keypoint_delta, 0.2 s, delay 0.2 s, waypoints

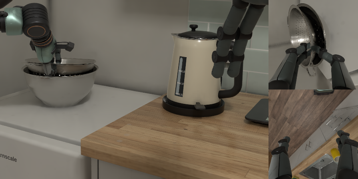R 144 109 446, 0 100 0, -26 0 96, 126, tips 0 -75 146, 12 74 147, -12 74 147. L -247 271 1221, 5 69 72, -7 73 -68, 1, tips 0 12 144, 12 -6 146, -12 -6 146. Camera 1271, 1 27 96, 100 -2 0

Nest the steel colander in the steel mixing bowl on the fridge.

R500500499500500501500500501 L500501503499504496498511490t500485494i500520488m500515492
